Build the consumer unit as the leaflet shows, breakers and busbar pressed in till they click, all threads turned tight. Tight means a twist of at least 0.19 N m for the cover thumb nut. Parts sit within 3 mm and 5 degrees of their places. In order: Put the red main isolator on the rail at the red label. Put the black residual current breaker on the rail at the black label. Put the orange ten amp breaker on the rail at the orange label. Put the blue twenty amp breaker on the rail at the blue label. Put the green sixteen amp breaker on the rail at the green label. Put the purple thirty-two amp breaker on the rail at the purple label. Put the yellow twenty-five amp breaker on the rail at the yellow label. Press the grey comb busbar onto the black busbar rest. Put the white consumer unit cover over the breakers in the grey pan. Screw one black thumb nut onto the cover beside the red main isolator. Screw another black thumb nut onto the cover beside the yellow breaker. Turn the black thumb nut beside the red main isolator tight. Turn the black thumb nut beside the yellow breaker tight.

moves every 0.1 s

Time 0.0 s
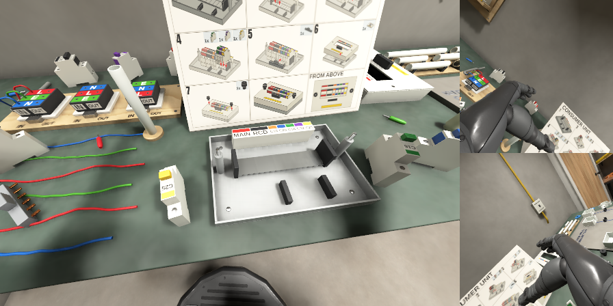C554 R568490279452522585585487552096t515488623i521606624m504606625r487607622l472604602e633524203 L438495288575511565566498425096t515512623i521394624m504394625r487393622l472396602e363544232 E502532

R500499499 L500499499
R500497498 L500497498
R500492497e500493495 L500492497e500494498
R500486496501500500500e499486490 L500486496501500500500e500488493
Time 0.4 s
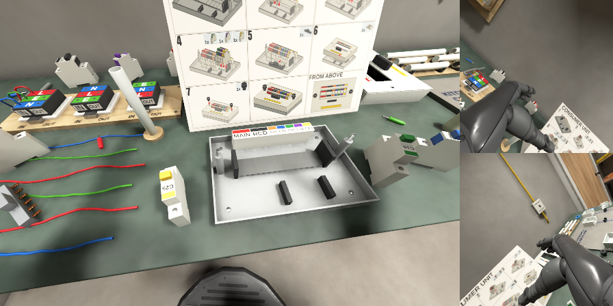C553 R568490279452522585585487552096t515488623i521606624m504606625r487607622l472604602e633524203 L438495288575511565566498425096t515512623i521394624m504394625r487393622l472396602e363545233 E502532

R500481495e500479487 L500480495e499482488
R500478495501500500500e500474486 L500478496501500500500e499478487
R500474497e499468484 L500473497e500474491
R500471499e497465483 L500471499e503474499
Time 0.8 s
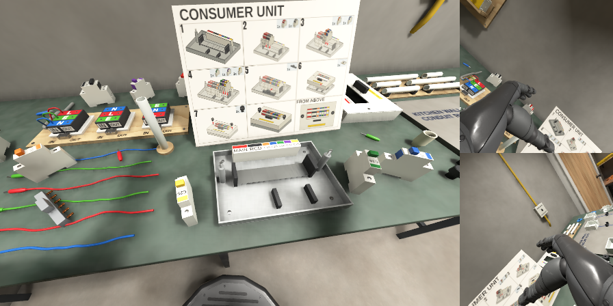C549 R568494286452521585585487551096t515488623i521606624m504606625r487607622l472604602e633527206 L438498295575510565566499424096t515512623i521394624m504394625r487393622l472396602e363549237 E502532

R500473499e497467485 L500473499e503476500
R500476500e498470487 L500476500e502478497
R500479500e499473489 L500479500e501479492
R501479499e499473489 L500479500e500479492
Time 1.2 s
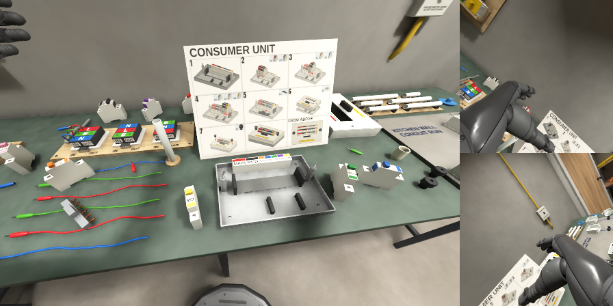C546 R569496293452521585585487551096t515488623i521606624m504606625r487607622l472604602e632527207 L439501302575510565565499424096t515512623i521394624m504394625r487393622l472396602e365552243 E502532

R500478499e499472489 L501478500e501479494
R500479500e498471489 L501478500e501479495
R500479501e498471490 L500479500e501480495
R500480501e498472490 L499480500e501481495
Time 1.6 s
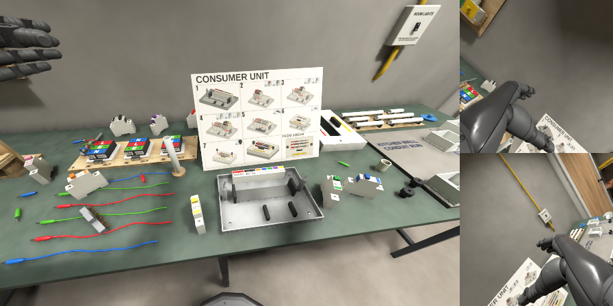C543 R569499299452521585585487551096t515488623i521606624m504606625r487607622l472604602e632527210 L439504308575510565565499424096t515512623i521394624m504394625r487393622l472396602e365555248 E502532

R500479501e498472490 L500479500e502481496
R500480500e498472490 L500479501e502481497
R501480501e498471491 L500480501e502480496
R500478501e498469490 L500478501e502479497
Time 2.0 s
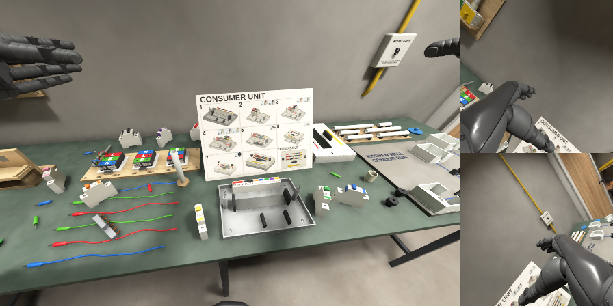C540 R569502306452521585585487551096t515488623i521606624m504606625r487607622l472604602e631527212 L439507315575510565566499424096t515512623i521394624m504394625r487393622l472396602e366559253 E502532

R500478501e497470491 L500479501e502479497
R500479501e497471492 L500479502e502480499
R501480502e498472493 L500481502e502481498
R501479502e497470493 L501479502e503480500
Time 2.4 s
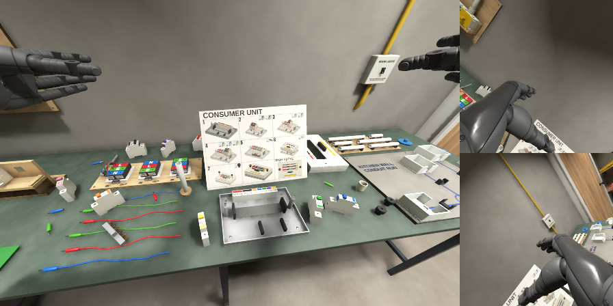C538 R569504311452521585585487551096t515488623i521606624m504606625r487607622l472604602e630524214 L439509320575510565565499424096t515512623i521394624m504394625r487393622l472396602e367560257 E502532

R500478502e497469492 L500478502e503479499
R500479502e497470493 L500478502e502480499
R500479502e497471494 L500480502499500500500e502481500
R501478502e497471494 L500479502e503481502
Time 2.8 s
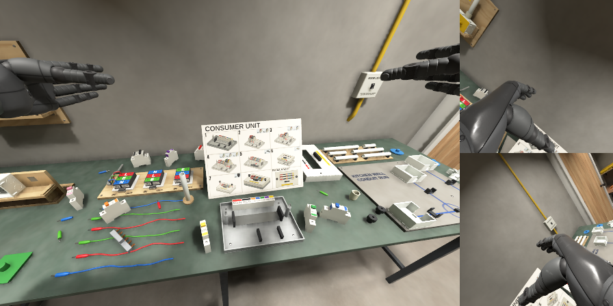C535 R570506316452521585585487551096t515488623i521606624m504606625r487607622l472604602e629524216 L440511325575511565565499424096t515512623i521394624m504394625r487393622l472396602e368564261 E502532

R500479502499500500500e497471495 L500479502e503481501
R500480502e497471495 L500479502e503482501
R500482502e498473496 L501481502e503483500
R500485502e500476497 L500485502e502485498
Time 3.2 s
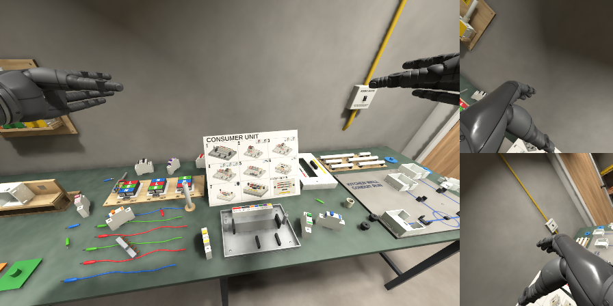C534 R570508320452521585585487551096t515488623i521606624m504606625r487607622l472604602e628521217 L440512329575511565566499424096t515512623i521394624m504394625r487393622l472396602e370565265 E502532

R500491502e500483498 L500491502e502491499
L500496502e502498501
Le502501503
hold
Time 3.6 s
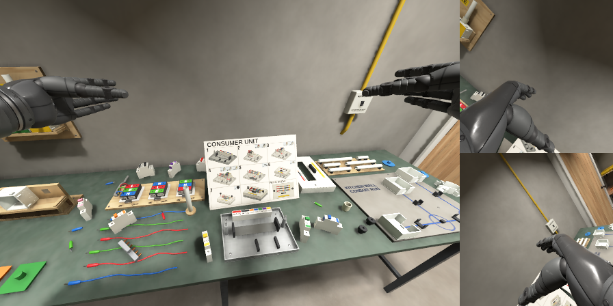C534 R570510321452522585585487552096t515488623i521606624m504606625r487607622l472604602e629522218 L440515330575511565566499424096t515512623i521394624m504394625r487393622l472396602e370568266 E502532

hold
hold
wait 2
R499500502499499502500
R497502503498497506500
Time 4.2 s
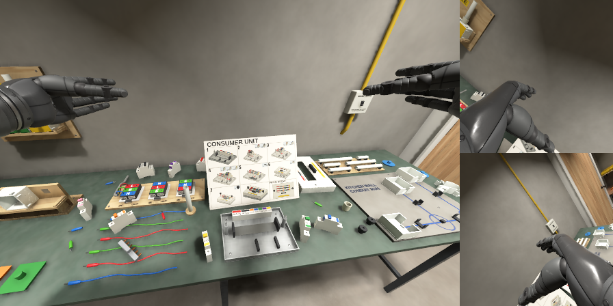C534 R570510321451521585585488552096t515488623i521606624m504606625r487607622l472604602e628521218 L440514330575511565566499425096t515512623i521394624m504394625r487393622l472396602e370568266 E502532

R494506504497494512500e502505501
R490509504496492518500e503506500
R487510504494490524500e504508501
R485510504493488530500e505511503
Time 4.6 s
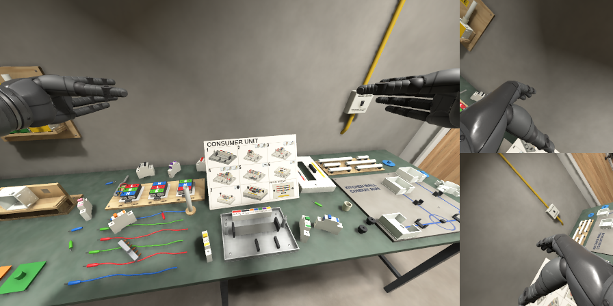C534 R566513322439514578579509560096t515488623i521606624m504606625r487607622l472604602e630523219 L440514330575511565566499425096t515512623i521394624m504394625r487393622l472396602e370568266 E502532

R483509503491486536500e506515504
R482506502490485541500e507517504
R482502501488484547500e507519505
R483496500487483552500e507520505
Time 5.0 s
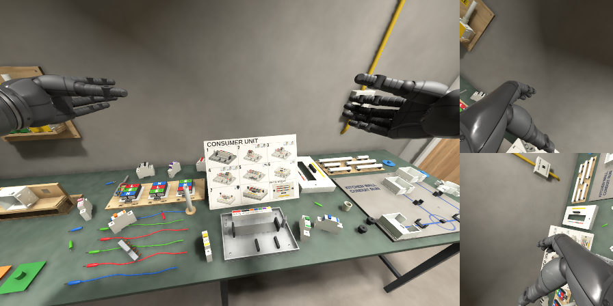C534 R559515322426490566555548569096t515488623i521606624m504606625r487607622l472604602e632530220 L440514330575511565566499425096t515512623i521394624m504394625r487393622l472396602e370568266 E502532

R487491500485483557500e507522507
R494485501484483562500e507524507
R503481502483483566500e507526507
R513477504482482570500e506527507
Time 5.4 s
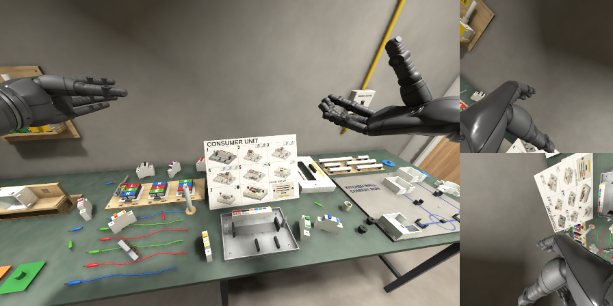C534 R555509322438445557485579560096t515488623i521606624m504606625r487607622l472604602e635539223 L440514330575511565566499425096t515512623i521394624m504394625r487393622l472396602e370568266 E502532

R525477508481482572500
R537480513481483574500e505530509
R549487517482483576500e503529509
R559495520484484577500
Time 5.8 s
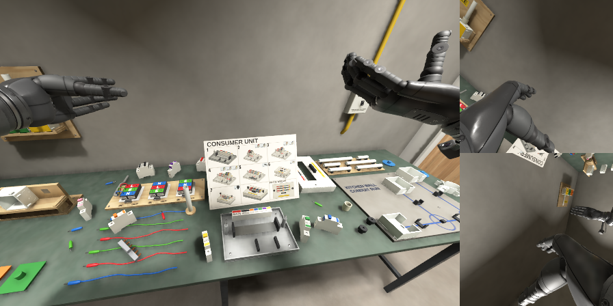C534 R571499327501427568406523526096t515488623i521606624m504606625r487607622l472604602e637549226 L440514330575511565566499425096t515512623i521394624m504394625r487393622l472396602e370568266 E502532

R566507523486486577500e501529509
R570521525488489575500e500526508
R571535525490492574500e499525508
R568549523493495572500e498527509
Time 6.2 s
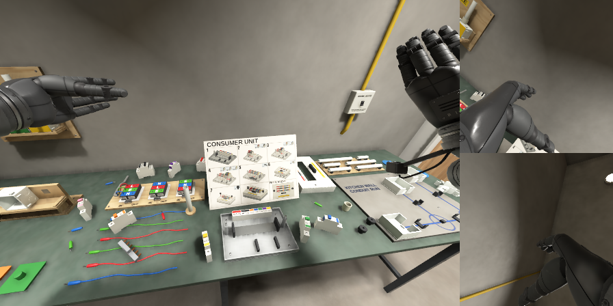C534 R600508337546468583428432514096t515488623i521606624m504606625r487607622l472604602e637561229 L440514330575511565566499424096t515512623i521394624m504394625r487393622l472396602e370568266 E502532

R563559520494499568500e497525509
R556569516495502564500e496525508
R548574511496506559500e496523508
R538576505496509554500e496520507
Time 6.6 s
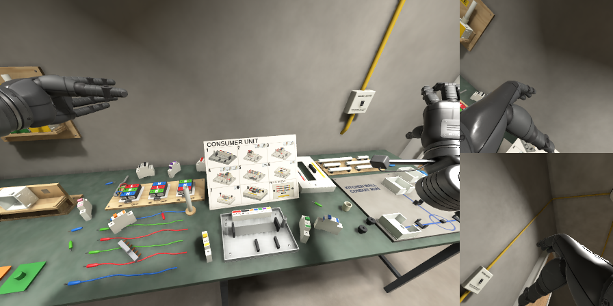C534 R623536343552521583507402520096t515488623i521606624m504606625r487607622l472604602e635571232 L440514330575511565566499425096t515512623i521394624m504394625r487393622l472396602e370568266 E502532

R529573501496511547500e495519508
R521569497496512541500e495519507
R514563494496513535500e495517507
R509557491496513530500e496514506
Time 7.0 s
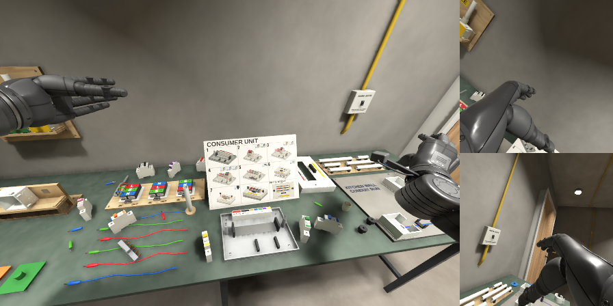C534 R632565342542553574563425518096t515488623i521606624m504606625r487607622l472604602e633578235 L440514330575511565566499425096t515512623i521394624m504394625r487393622l472396602e370568266 E502532

R505546491496512523500e496511506
R503537491496510518500e497510503
R501526493497507513500e497507503
R500517495498505508500e498504503
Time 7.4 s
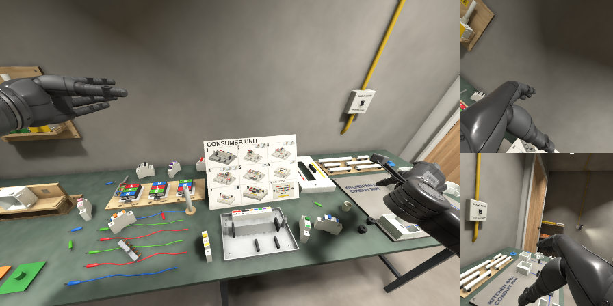C534 R633582339535566566583445511096t515488623i521606624m504606625r487607622l472604602e632582236 L440514330575511565566499425096t515512623i521394624m504394625r487393622l472396602e370568266 E502532

R499508498499503504500
hold
hold
R500499500
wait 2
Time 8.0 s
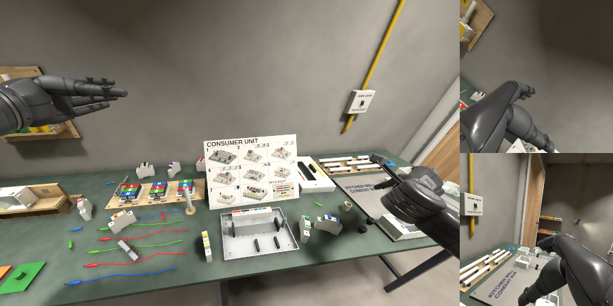C534 R633584338534568565585448509096t515488623i521606624m504606625r487607622l472604602e632582237 L440514330575511565566499425096t515512623i521394624m504394625r487393622l472396602e370568266 E502532

Li499500500m500508500r500503501
Li497500500m500530494r500525500l501510505
Li495500500m501552474r501555484l504540505
Li495500500m502550454r502558458l507562483
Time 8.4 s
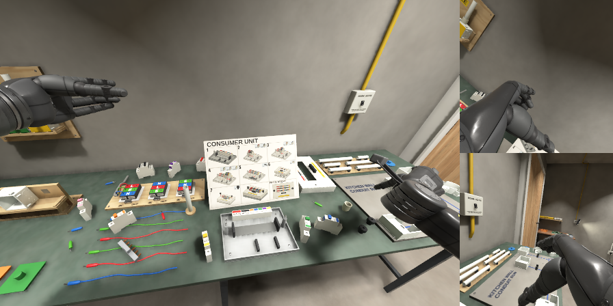C534 R633584338534568565585448510096t515488623i521606624m504606625r487607622l472604602e632582237 L440514330575511565566499425080t515512623i517395624m505440608r488438613l475425609e370568266 E502532

Lm502528458r502536448l506550456
Lr501511463l503522457
Ll500501478
Lr500499496l500500494
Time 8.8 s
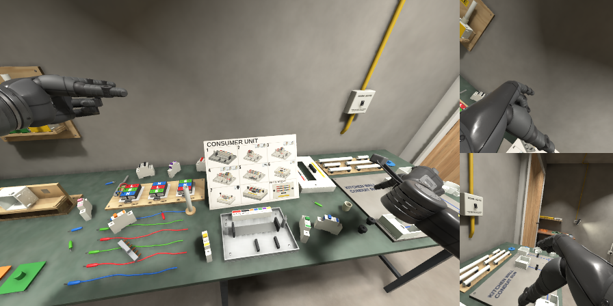C534 R633584338534568565585448510096t515488623i521606624m504606625r487607622l472604602e632582237 L440514330575511565566499425072t515512623i515395624m506456575r490460567l479462564e370568266 E502532

Lr501500499l501500498
Ll501500498
Rm500499500 Ll501500498
Ri498500500m500485500r500492501l500499501
Ri496500500m500453485r500462496l502480507 Ll500500499
Ri495500500m501446465r502438471l505448498
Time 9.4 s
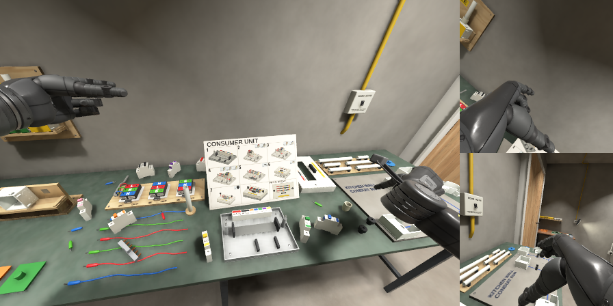C534 R633584338534568565585448510085t515488623i518605624m504570617r487579621l473590608e632582237 L440514330575511565566499425072t515512623i515395624m506456575r491460566l479462561e370568266 E502532

Rm502460454r502448450l507439471
Ri498500500m502484466r503476452l505461452 Ll500499499
Rl502488465
Rl500500484
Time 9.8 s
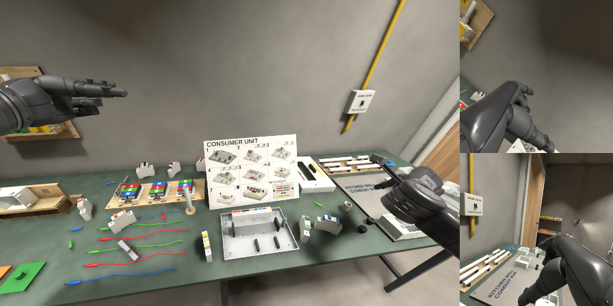C534 R633584338534568565585448510072t515488623i515605624m506544576r490540568l479538565e632582237 L440514330575511565566499425072t515512623i515395624m506456575r491460566l479461560e370568266 E502532

Rm500500498l500501495
Rm500500499
hold
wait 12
R500484500499500500500t500505501i500496501 L499494502497501505500t500495501i500504501
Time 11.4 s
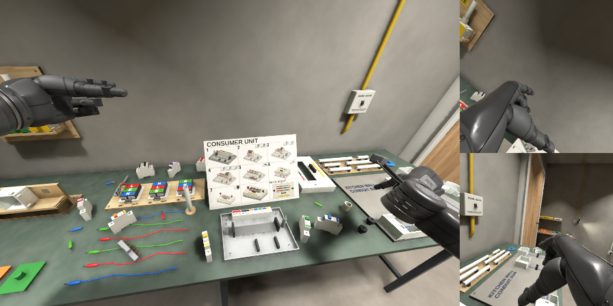C534 R633584338534568565585448510072t515488623i515605624m506544574r490540566l478539560e632582237 L440514330575511565566499424072t515512623i515395624m506456575r491460566l479461560e370568266 E502532

R500468501498500500500t500504501r500500499l501500499 L499488504494501510500t500496501i500508502m500500499
R500451501t500501500i500499500 L497484509492502516500t500499500i500503501
R499448501t500501500i500499500 L495487514492503519500t500499500
R500453500501500500500e499491517 L493491518492504521500
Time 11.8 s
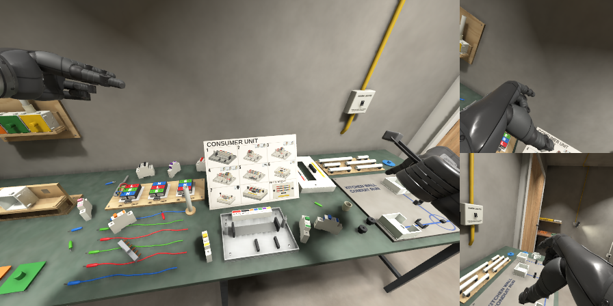C534 R633568338534569563585448511067t515491624i515602625m506544574r490540566l479539559e632580242 L439510333573530561563504423066t515509624i515399625m506456574r491460566l479461560e373560273 E502532

R500464500502500500500e500492512 L492496520492503522500m500500501
R500480499 L492501520493503523500
L492504520495503524500
L492506519496503524500
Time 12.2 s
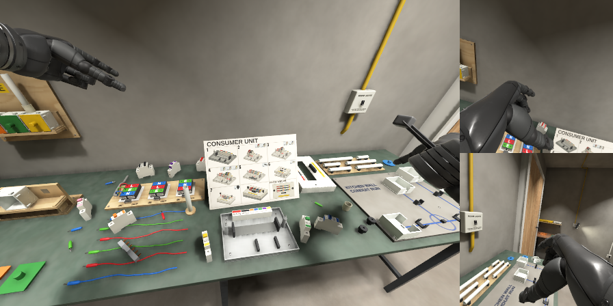C534 R633559338534568564585448510065t515493624i515601625m506544574r490540566l479539559e632578245 L435511340562557554557515419065t515507624i515399625m506456575r491460566l479461560e377553279 E502532

L493507517498503523500
L493508516499503523500
L493509516500503524500
L493510515501503524500
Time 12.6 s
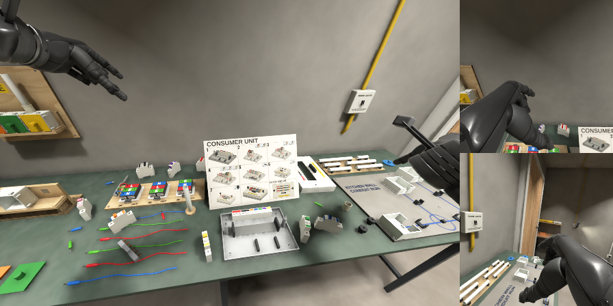C534 R633559338534568565585448510065t515493624i515601625m506544574r490540566l479539559e631578245 L431516348540577550544531416065t515507624i515399625m506456575r491460566l479461560e380550282 E502532

L494511514502504524500
L494512514503505523500
L493513514504505522500
L492515514505506522500
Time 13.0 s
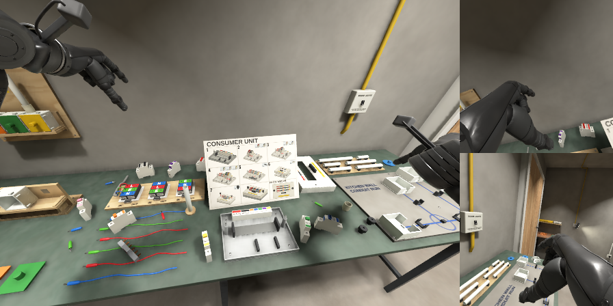C534 R633559338534568565585448510065t515493624i515601625m506544574r490540566l479539559e631578245 L429520353520584551529544415065t515507624i515399625m506456575r491460566l479461560e380550282 E502532

L492516513505507522500
L492518513505509522500
L491519513505511521500e489510486
L489522514504513519500e488509483
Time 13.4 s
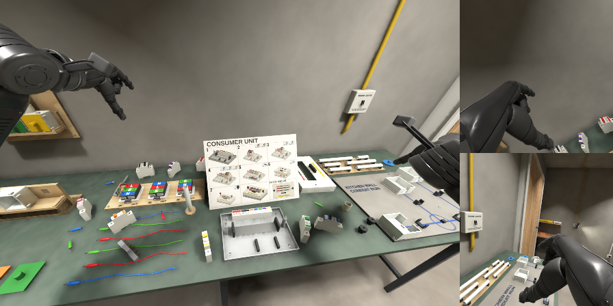C534 R633559338534568565585448510065t515493624i515601625m506544574r490540566l479539559e631578245 L424528359499583556500556417065t515507624i515399625m506456575r491460566l479461560e377554278 E502532

L488524514502514518500
L487526514499516517500
L487528514496517515500
L486528514493518514500
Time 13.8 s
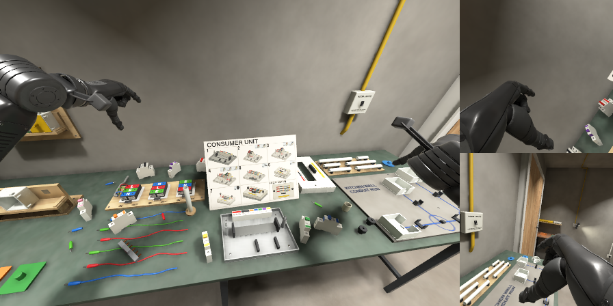C534 R633559338534568565585448510065t515493624i515601625m506544574r490540566l479539559e632578245 L419540365493584554470550419065t515507624i515399625m506456575r491460566l479461560e373558273 E502532

L487529512491517513500
L487529510489517513500
L487530508489516513500
L487531507489516514500
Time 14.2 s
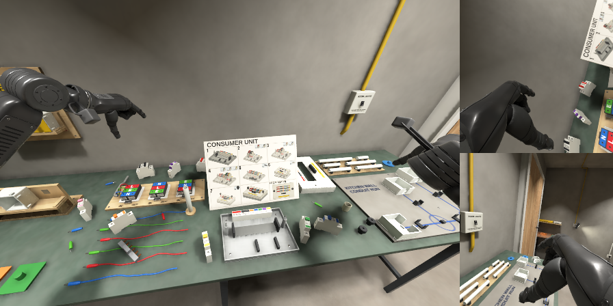C534 R633559338534568565585448510065t515493624i515601625m506544574r490540566l479539559e632578245 L415550369489589545448533422065t515507624i515399625m506456575r491460566l479461560e374559274 E502532

L488533504490516515500
L487537500492516517500
L487540496495515518500
L486541490499515517500
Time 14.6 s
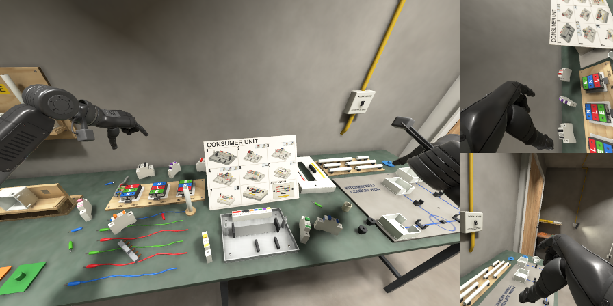C534 R633560338534568565585448510065t515493624i515601625m506544574r490540566l479539559e632578245 L409565369479590538427511432065t515507624i515399625m506456575r491460566l479461560e374561274 E502532

L487539486503514516500
L490531484505512513500
L494521487505509509500
L498510492
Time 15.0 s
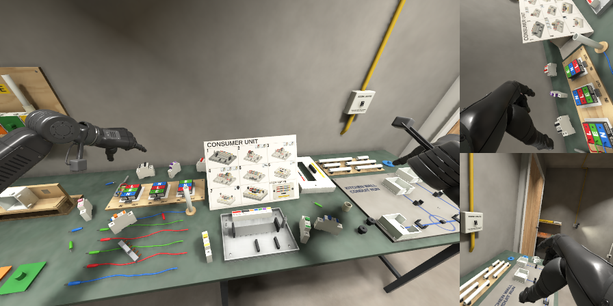C534 R633559338534568565585448510065t515493624i515601625m506544574r490540566l479539559e632578245 L405578364470582548415500447065t515507624i515399625m506456575r491460566l479461560e370564265 E502532

hold
L500499499500500500500
L500499500
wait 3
R500498499 L500498500
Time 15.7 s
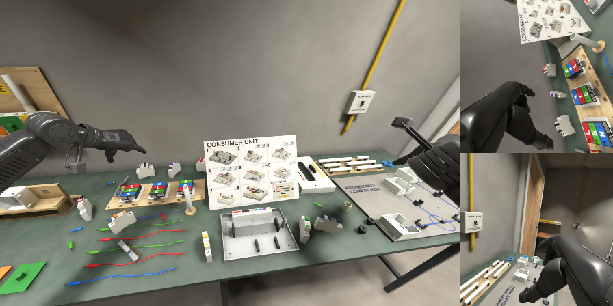C534 R633559338534568565585448510065t515493624i515601625m506544574r490540566l479539559e632578245 L405579364469582548415499447065t515507624i515399625m506456575r491460566l479461560e369564264 E502532

hold
hold
L500499499
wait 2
B500503504
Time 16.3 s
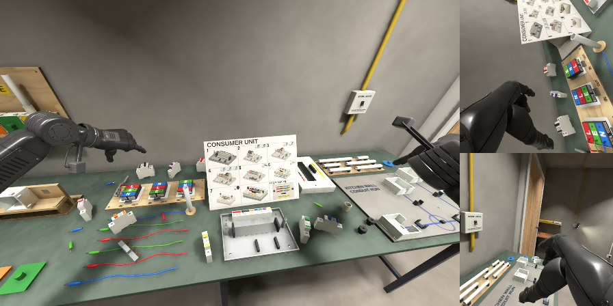C534 R633559338534568565585448510065t515493624i515601625m506544574r490540566l479539559e632578245 L405578364469582548415500447065t515507624i515399625m506456575r491460566l479461560e369564264 E502532

B501511515
B501523531
B502535547
B501545559
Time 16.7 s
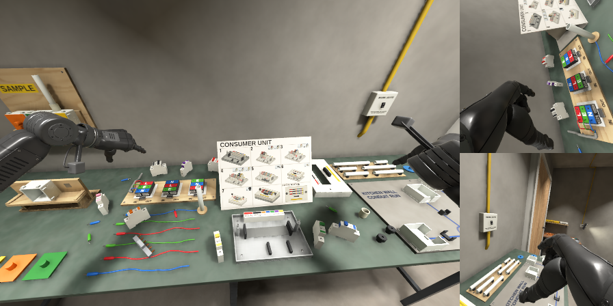C534 R632560338534568565585449510065t515493624i515601625m506544574r490540566l479539559e626578249 L404578364469582548415499447065t515507624i515399625m506456575r491460566l479461560e363564262 E502532

B501551567
B501554571
B501553571
B501550567
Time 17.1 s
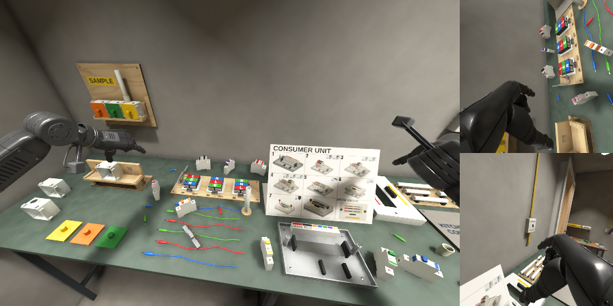C534 R633559338534568565585448510065t515493624i515601625m506544574r490540566l479539559e632578244 L405579363470582548415500447065t515507624i515399625m506456575r491460566l479461560e370564263 E502532

B501543559
B501533545
B501522530
B501511514
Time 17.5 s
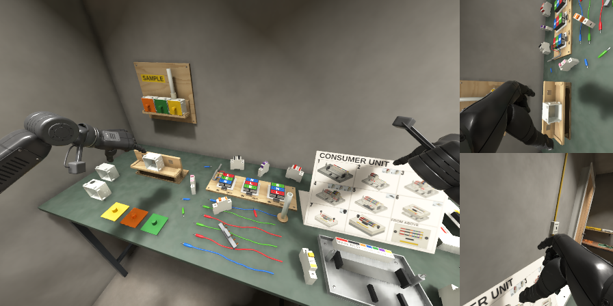C534 R634559338535568565585448510065t515493624i515601625m506544574r490540566l479539559e634578245 L406579364470582548415500447065t515507624i515399625m506456575r491460566l479461560e371564264 E502532

R505501499 B503507510
B507513520
B513524537
B518535552
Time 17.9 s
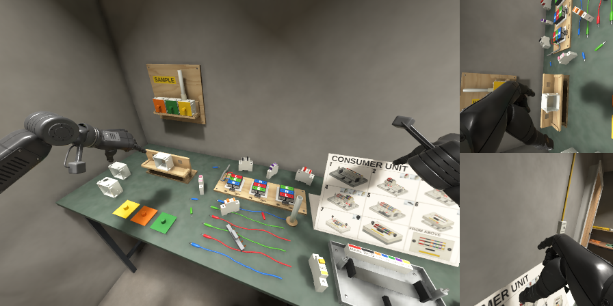C533 R633560338534568565585449509065t515493624i515601625m506544574r490540566l479539559e627578250 L405577364469582548415499447065t515507624i515399625m506456575r491460566l479461560e364564264 E502532

B522544563
B523549571
B523550573
B522547569
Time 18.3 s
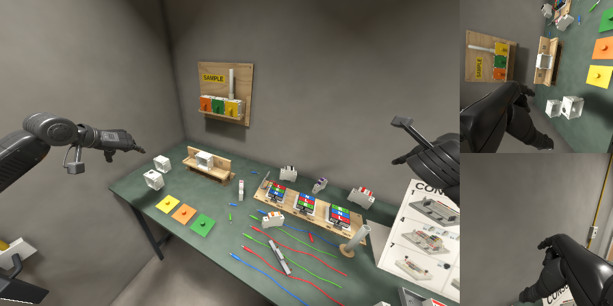C534 R633559338534568564585448510065t515493624i515601625m506544574r490540566l479539559e632578244 L404579363470583548415499447065t515507624i515399625m506456575r491460566l479461560e369564263 E502532

B520542563
B517535553
B513526540
B508516523
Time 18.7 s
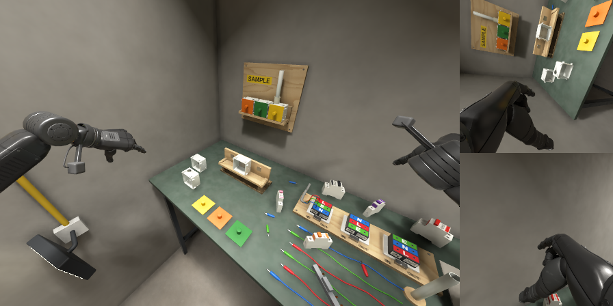C534 R633559338535568564585448510065t515493624i515601625m506544574r490540566l479539559e633578244 L405579363470582548415500447065t515507624i515399625m506456575r491460566l479461560e370564263 E502532

hold
hold
hold
hold
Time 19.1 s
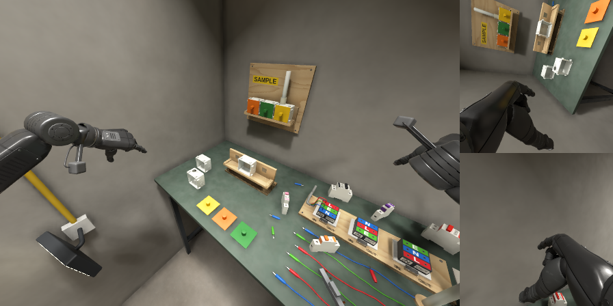C534 R634559338534568565585448509065t515493624i515601625m506544574r490540566l479539559e632578245 L406578363470582548415500447065t515507624i515399625m506456575r491460566l479461560e369564264 E502532

hold
hold
hold
hold
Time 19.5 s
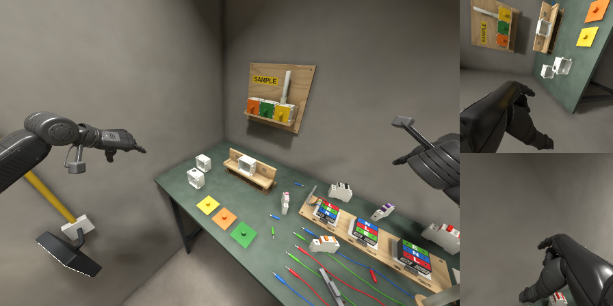C534 R633559338534568565585448510065t515493624i515601625m506544574r490540566l479539559e632578245 L405579364470582548415500447065t515507624i515399625m506456575r491460566l479461560e369564264 E502532

hold
hold
E487499
E462497
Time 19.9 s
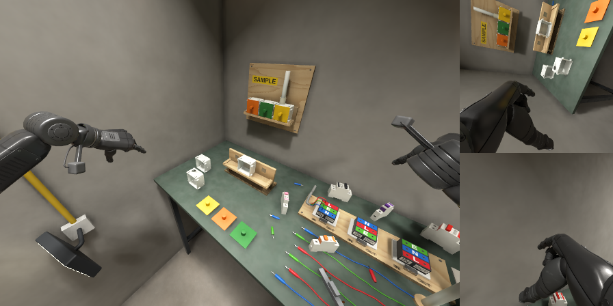C534 R632559339534568565585448510065t515493624i515601625m506544574r490540566l479539559e631578246 L404578363469582548416499446065t515507624i515399625m506456575r491460566l479461560e368564263 E502532

E428494
E395492
E371490
E361489
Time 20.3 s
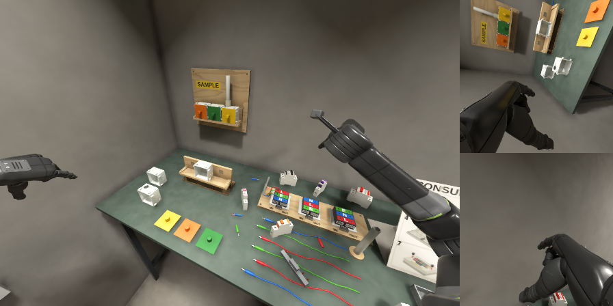C532 R582560379508568573576448540065t515493624i515601625m506544574r490540566l479539559e615579292 L360579319454582533441499419065t515507624i515399625m506456575r491460566l479461560e364565213 E481530

E364489
E382491
E413493
E449496
